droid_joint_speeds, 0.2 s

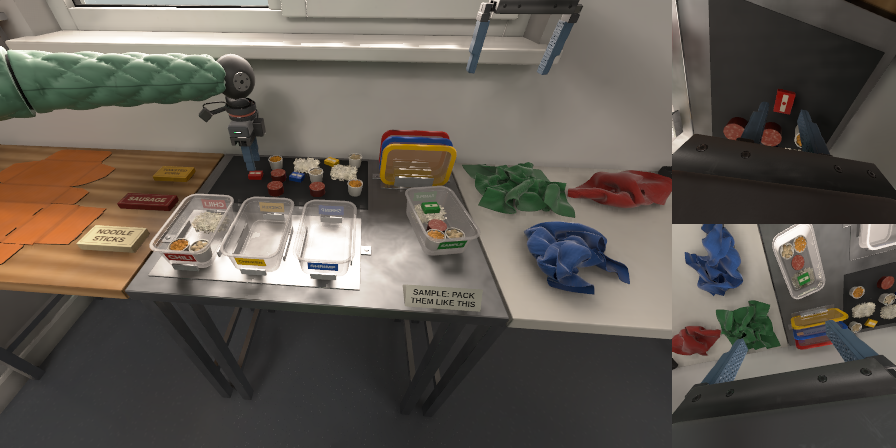R joints 125 49 -102 105 -65 98 -125, 710 -244 1138, 0 0 -100, 0 100 0, 110. L joints 107 50 -109 100 99 -82 -38, 802 285 875, 0 0 -100, 100 5 0, 41. Torso joints 502. Head 5 42. Camera 145 7 1267, 73 6 -68, 8 -100 0

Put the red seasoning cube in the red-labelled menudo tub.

[0.00, 0.00, 0.00, 0.00, 0.00, 0.00, 0.00, 0.00, -0.08, 0.01, -0.01, 0.01, -0.06, 0.05, 0.00, 0.65, 0.000, 0.00, 0.00]
